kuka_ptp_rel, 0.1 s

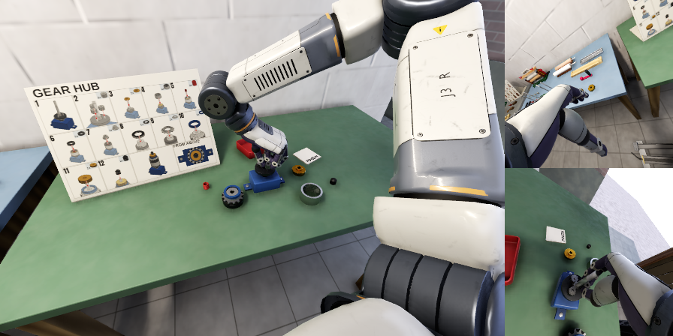R joints 141 37 -146 111 114 -99 172, 438 -328 948, 5 -4 -100, -56 -83 1, 8, tips 15 34 124, 24 57 125, 6 59 125, -10 42 58, -22 41 53. L joints -50 82 95 110 93 -98 13, 376 500 1089, 0 0 -100, -100 0 0, 96, tips 15 12 123, 21 -106 124, 4 -106 125, -13 -107 122, -28 -104 102. Torso joints 572. Base. Head -36 41. Camera 119 -49 1292, 62 -44 -65, -58 -81 0

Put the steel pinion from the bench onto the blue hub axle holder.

R: PTP_REL {A1 -0.19, A2 0.00, A3 -0.05, A4 -0.17, A5 -0.15, A6 0.09, A7 -0.09}
R: GRIP(0.0)
